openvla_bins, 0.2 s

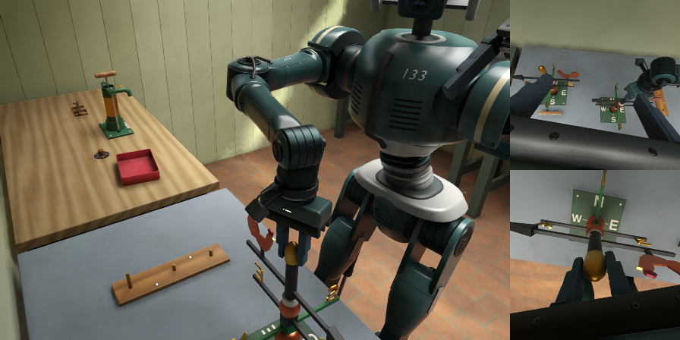R 66 146 701, 1 87 50, -82 -28 51, 28. L 269 -77 445, -70 71 4, -39 -43 82, 110. Base. Camera 761, 0 -87 -50

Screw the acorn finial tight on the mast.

128 128 127 128 128 128 56 128 128 128 128 128 128 255 128 128 128
